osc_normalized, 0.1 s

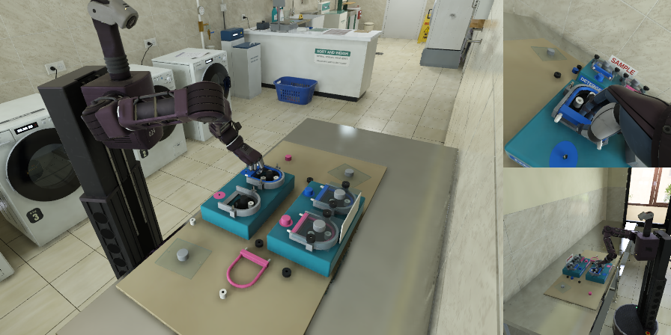R 461 28 100, 13 19 -97, 91 -42 4, 10, tips 13 26 104, 20 49 106, 5 49 106, -9 36 47, -18 35 43. Base. Camera 605 -854 691, -15 82 -55, 99 15 -5

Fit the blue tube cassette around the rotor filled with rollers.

[0.001, 0.001, -0.008, 0.000, 0.000, 0.000, 1.00, 0.000, -0.026, 0.006, 0.003, 0.018, 0.006, 0.000, 0.016, 0.006, 0.000, 0.000, 0.000, 0.000, 0.000, 0.000, 0.000, 0.000, 0.000]
